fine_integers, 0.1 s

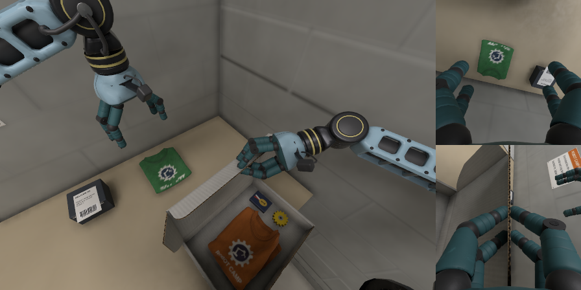R 360 -78 344, -7 92 -37, 44 37 82, 0, tips 19 -5 131, 19 8 130, -19 8 131, -19 -5 130. L 439 165 410, 0 0 -100, -76 65 0, 99, tips 19 57 131, 19 -57 131, -19 -57 131, -19 57 131. Base. Head -3 49. Camera 131 -4 678, 66 -3 -75, -5 -100 0
35979,-7829,34384,-4859,-23224,-15381,0,1873,-505,13099,1857,798,13042,-1857,845,13062,-1857,-490,13022,43883,16530,40965,-13220,28477,22,9854,1855,5748,13113,1857,-5725,13120,-1857,-5720,13119,-1857,5721,13138,0,0,0,-521,8509

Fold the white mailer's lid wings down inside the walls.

35989,-7862,34382,-4873,-23224,-15381,0,1873,1834,11525,1857,-2665,10647,-1857,-2625,10616,-1857,2583,10619,43885,16526,40966,-13220,28478,21,9856,1850,5750,13111,1857,-5763,13122,-1857,-5718,13115,-1857,5721,13133,1,7,3,-531,8510
